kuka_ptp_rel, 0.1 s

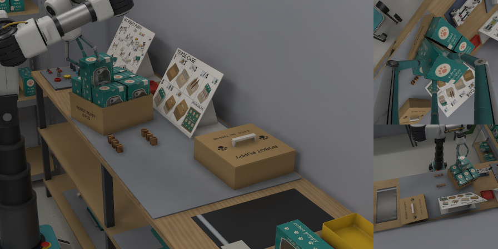R joints 110 5 -93 115 -99 79 -84, 372 164 294, 40 18 -90, 87 24 43, 63, tips 0 -25 196, 40 18 199, -41 19 199. Torso joints 417. Base. Camera -202 -2076 1044, 38 83 -41, 91 -41 1

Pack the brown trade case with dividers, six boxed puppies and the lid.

GRIP(47.9)
